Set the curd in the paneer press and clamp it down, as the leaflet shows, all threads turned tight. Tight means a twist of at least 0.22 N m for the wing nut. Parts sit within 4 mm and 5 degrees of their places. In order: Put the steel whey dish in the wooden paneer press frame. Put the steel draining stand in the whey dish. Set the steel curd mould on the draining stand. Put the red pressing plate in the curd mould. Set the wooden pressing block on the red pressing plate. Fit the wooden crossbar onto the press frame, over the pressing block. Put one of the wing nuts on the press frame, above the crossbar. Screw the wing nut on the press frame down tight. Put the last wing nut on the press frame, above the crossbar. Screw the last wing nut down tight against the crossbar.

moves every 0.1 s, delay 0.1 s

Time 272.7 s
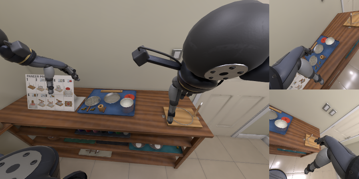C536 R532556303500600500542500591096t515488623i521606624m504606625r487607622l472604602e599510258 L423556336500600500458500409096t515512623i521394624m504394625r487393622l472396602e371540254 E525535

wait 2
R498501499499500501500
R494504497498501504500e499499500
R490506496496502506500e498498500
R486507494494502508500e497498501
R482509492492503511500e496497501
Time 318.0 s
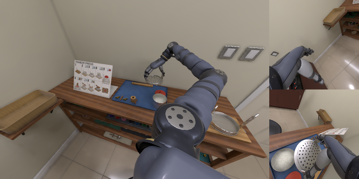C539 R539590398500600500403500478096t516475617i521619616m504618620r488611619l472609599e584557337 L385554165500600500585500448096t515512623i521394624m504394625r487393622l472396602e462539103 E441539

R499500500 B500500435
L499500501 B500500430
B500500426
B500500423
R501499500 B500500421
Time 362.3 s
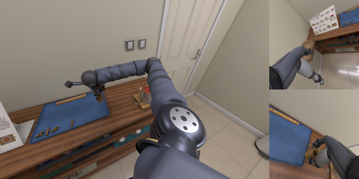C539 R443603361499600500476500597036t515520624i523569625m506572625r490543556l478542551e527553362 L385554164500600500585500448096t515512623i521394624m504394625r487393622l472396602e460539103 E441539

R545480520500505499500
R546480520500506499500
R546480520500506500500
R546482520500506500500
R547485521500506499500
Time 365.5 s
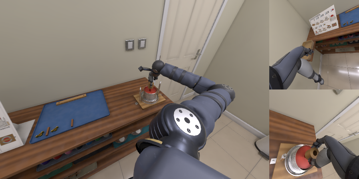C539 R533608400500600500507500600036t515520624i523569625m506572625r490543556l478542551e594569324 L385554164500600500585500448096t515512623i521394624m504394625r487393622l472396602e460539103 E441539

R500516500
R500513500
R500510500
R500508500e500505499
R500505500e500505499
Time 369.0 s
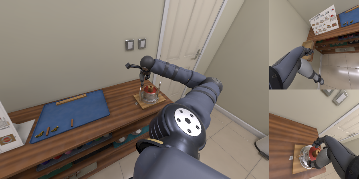C539 R515596386500600500507500600056t515511625i524582625m506582625r490540566l478539560e587566334 L385554164500600500585500448096t515512623i521394624m504394625r487393622l472396602e460539103 E441539

hold
hold
B500500505
B500500518
R499500500 L500500499 B500500537
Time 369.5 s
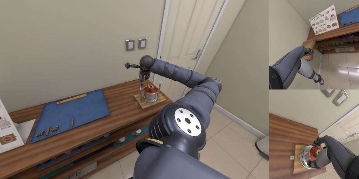C539 R514596386500600500507500600056t515511625i524582625m506582625r490540566l478539560e588566334 L385554164500600500585500448096t515512623i521394624m504394625r487393622l472396602e459539104 E441539

B500500551
L500500498 B500500555
R499500500 B500500550
B500500536
B500500517
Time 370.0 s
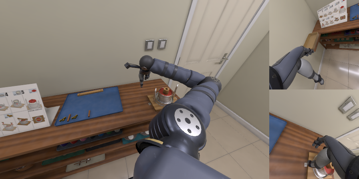C539 R514596386500600500507500600056t515511625i524582625m506582625r490540566l478539560e589566334 L385554164500600500585500448096t515512623i521394624m504394625r487393622l472396602e458539104 E441539

R503500500 L500500502 B506500503
R502500500 B520500499
B535500499
L493502504 B547500499
B554500499
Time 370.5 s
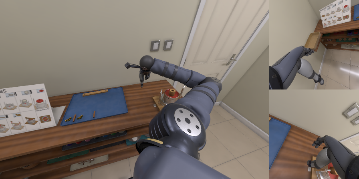C539 R514595386500600501507500600056t515511625i524582625m506582625r490540566l478539560e588566334 L385554164499600500585501448096t515512623i521394624m504394625r487393622l472396602e461539103 E441539

B555500500
B551500500
B542500500
B529500500
B514500500
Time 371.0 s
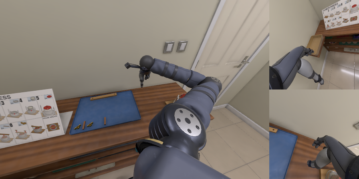C539 R514596386500600500507500600056t515511625i524582625m506582625r490540566l478539560e589566333 L385554164500600500585500448096t515512623i521394624m504394625r487393622l472396602e462539102 E441539

hold
hold
hold
hold
hold
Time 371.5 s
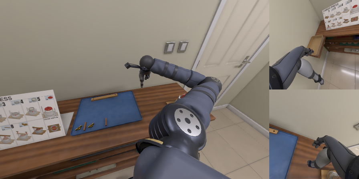C539 R514596386500600500507500600056t515511625i524582625m506582625r490540566l478539560e586566335 L385554164500600500585500448096t515512623i521394624m504394625r487393622l472396602e459539104 E441539

R494503502t500505500i500495500m500495500
R489505502500499500500
R480510503500498500500i500495500m500495500
R470515506500497500500t500504500i500496500m500496500
R461519508500496500500i500498500m500498500
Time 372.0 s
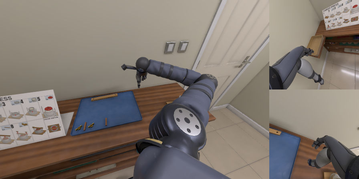C539 R507599388500600500505500600046t515516625i524577625m506577626r490540566l478539560e583564338 L385554164500600500585500448096t515512623i521394624m504394625r487393622l472396602e459539104 E441539

R455521509500495500500t500508499i500496500m500496499r500500498l501500498
R453523509500494500500t500502500i500498500m500498500r499500500l501500500
R453523509500493500500i500499500m500499500r500500501
R452523509500493501500i500501500m500501500r500500501l500500501
R452523509500493501500
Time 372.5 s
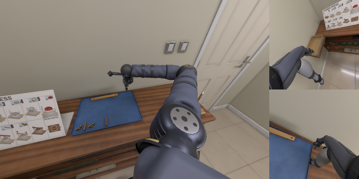C539 R483611393501600500494500600038t515520625i524573625m506573625r490540566l479539560e566559352 L385554164500600500585500448096t515512623i521394624m504394625r487393622l472396602e460539103 E441539

R452523509500493500500t500499500
R452523509500493500500e456496514
R453523509501493501500e455497511 Le502498500
R453522510501493501500e454501509
R454521510500494500500e454505506
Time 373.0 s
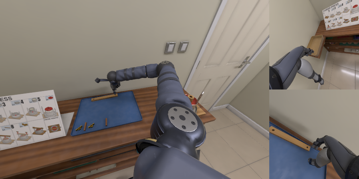C539 R456625398501600500481500598040t515519625i524574625m506574625r490540566l479539560e542557361 L385555164500600500585500448096t515512623i521394624m504394625r487393622l472396602e460538103 E441539

R456520508500494500500e456506502
R462519507501495501500e462507500
R469515506501497501500 Le498501500
R478510505
R485507504500499500500
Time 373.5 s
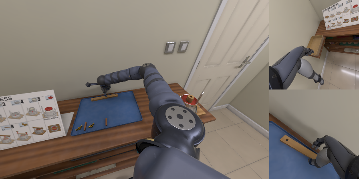C539 R434635402501600500472500596040t515519625i524574625m506574625r490540566l479539560e517561361 L385554164500600500585500448096t515512623i521394624m504394625r487393622l472396602e460539103 E441539

R492504502
R497501501
hold
R500500500
R500500500
hold
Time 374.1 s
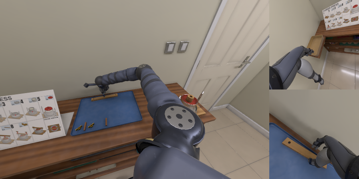C539 R432636403501600500472500596040t515519625i524574625m506574625r490540566l479539560e514562361 L385554164500600500585500448096t515512623i521394624m504394625r487393622l472396602e460539103 E441539

R500500499
R501501496498500500500
R502503493496499499500
R503506490493499498500
R503508488491500498500
R502510491493500498500
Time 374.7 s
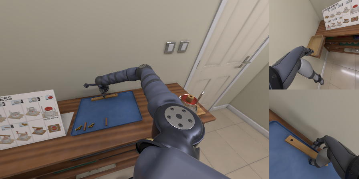C539 R433637399502600494471507595040t515519625i524574625m506574625r490540566l479539560e514562361 L385554164500600500585500448096t515512623i521394624m504394625r487393622l472396602e460539103 E441539

R501510495496500499500
R501508499
R501504500
R501502497
R502501494
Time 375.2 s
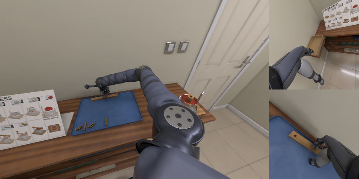C539 R433641397503599487471514595040t515519625i524574625m506574625r490540566l479539560e514564361 L385554164500600500585500448096t515512623i521394624m504394625r487393622l472396602e460539103 E441539

R504501490
R504501488e504496501
R503501489
R503501492
R502498496
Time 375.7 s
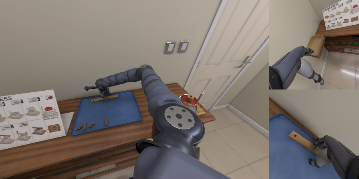C539 R435641392503599487471513595040t515519625i524574625m506574625r490540566l479539560e516563361 L385554164500600500585500448096t515512623i521394624m504394625r487393622l472396602e460539103 E441539

R501495500
R498494507504500501500
R495496513508500502500
R495500513509500503500
R496502512507500502500
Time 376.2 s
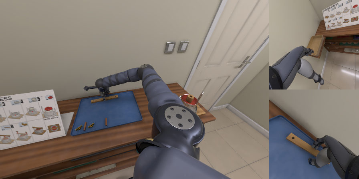C539 R434640394502600493471508595040t515519625i524574625m506574625r490540566l479539560e516562361 L385554164500600500585500448096t515512623i521394624m504394625r487393622l472396602e460539103 E441539

R498502508504500501500
R499501504502500501500
hold
hold
hold
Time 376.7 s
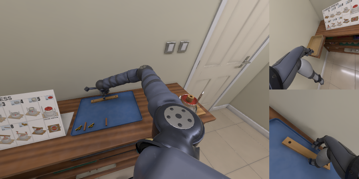C539 R433640398500600500471500596040t515519625i524574625m506574625r490540566l479539560e516563361 L385554164500600500585500448096t515512623i521394624m504394625r487393622l472396602e460539103 E441539

R501504499500499499500
R502509498
R501510499
R500509500
R500507499
R500504499
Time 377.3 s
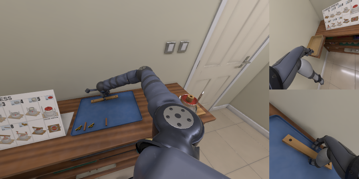C539 R434644397500600500470500595040t515519625i524574625m506574625r490540566l479539560e515565361 L385554164500600500585500448096t515512623i521394624m504394625r487393622l472396602e460539103 E441539

hold
hold
Rt500505500i500496500m500496500
Rt500506500i500495500
Rt500506500i500495500m500496500
Rt500505500i500495500m500496500
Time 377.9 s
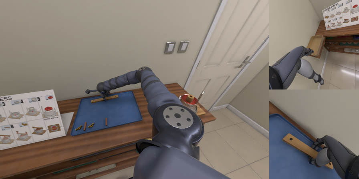C539 R434645397500600500470500595034t515523625i524571625m506571625r490540566l479539560e515566361 L385554164500600500585500448096t515512623i521394624m504394625r487393622l472396602e460539103 E441539

Rt500505500i500495500m500496500
Rt500500499i500499500m500496500
Rt500505499i500498500m500499500
Rt501514496i499494498m500496498r500500498l500500498
Rt502522494i499490497m500493497r500500497
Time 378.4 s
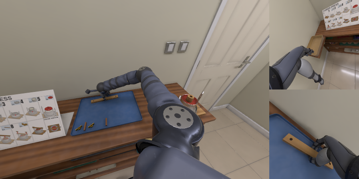C539 R434645397500600500470500595028t515525624i524568626m506568625r490540566l479539560e515565361 L385554164500600500585500448096t515512623i521394624m504394625r487393622l472396602e460539103 E441539

Rt502522493i499489496m500491496r500500497l501500497
Rm500490497r500500497
R500499500i498489497r500500497l501501497
R500497500r500500497
R500493500r500500497l500500498
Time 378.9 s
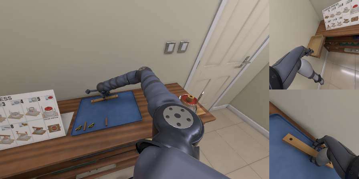C539 R434645397500600500470500595025t515528624i524567625m507568625r490540562l479540556e515566361 L385554164500600500585500448096t515512623i521394624m504394625r487393622l472396602e460539103 E441539

R501489500m499490496r500501497l500500498
R504483500e506491502
R509478500500499500500r500501498l500501498e513487502 Le500500500
R519474501500498500500
R528473502500497500500
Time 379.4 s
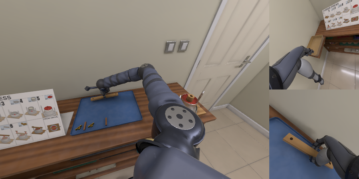C539 R436637397500600500470500595025t515528624i523567625m506568625r490541558l479540553e519561362 L385554164500600500585500448096t515512623i521394624m504394625r487393622l472396602e460539103 E441539

R538474503500496500500r499501499l500501499
R545474503500494500500
R548475503500494500500
R548476502500494500500r500502499l500500499
R548476502499493500500
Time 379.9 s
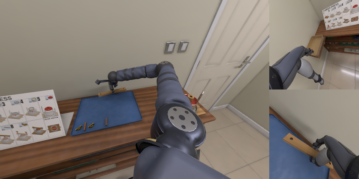C539 R459622399500600501460499592025t515528624i523567625m506568625r490542556l478542552e550558358 L385554164500600500585500448096t515512623i521394624m504394625r487393622l472396602e460539103 E441539

R549476503499493500500
R549477503500493500500
R549477503500493499500
R549477503500493499500e539510473
R548476503500493500500e535513473
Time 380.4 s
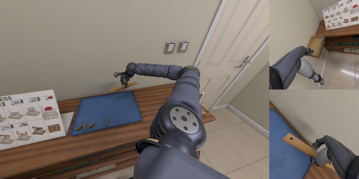C539 R483611400500600500450500586025t515528624i523567625m506568625r490543556l478542551e571560349 L385554164500600500585500448096t515512623i521394624m504394625r487393622l472396602e460539103 E441539

R548477503500494500500
R547478503500494499500
R542480503500495499500
R534483502499497500500
R524488502499498500500
